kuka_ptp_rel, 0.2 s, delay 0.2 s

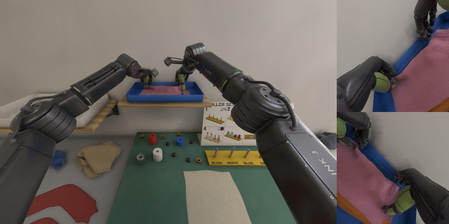R joints 108 1 -84 27 -100 65 -166, 728 -63 390, 14 -1 -99, 97 21 14, 79, tips 14 0 124, 21 94 125, 4 94 125, -12 94 122, -27 93 108. L joints 100 18 -77 53 61 -54 22, 751 114 393, 41 0 -91, -88 27 -40, 2, tips 15 -41 123, 21 -59 125, 4 -58 125, -12 -58 122, -28 -60 109. Torso joints 470. Base. Head 0 32. Camera 113 1 613, 85 0 -52, 0 -100 0

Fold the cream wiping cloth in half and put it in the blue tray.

R: PTP_REL {A1 0.23, A2 0.19, A3 -0.08, A4 0.43, A5 -0.19, A6 -0.11, A7 0.33}
R: GRIP(79.4)
R: SET_thumb({thumb_x 1.2, thumb_y -1.4, thumb_z -0.3})
L: PTP_REL {A1 0.16, A2 -0.22, A3 0.12, A4 -0.45, A5 0.17, A6 -0.08, A7 -0.32}
L: GRIP(22.2)
L: SET_index({index_x -0.1, index_y -2.1, index_z -0.1})
L: SET_middle({middle_x 0.3, middle_y -3.0, middle_z 0.0})
L: SET_ring({ring_x 0.0, ring_y -2.5, ring_z 0.0})
L: SET_little({little_x 0.5, little_y -2.7, little_z 0.0})
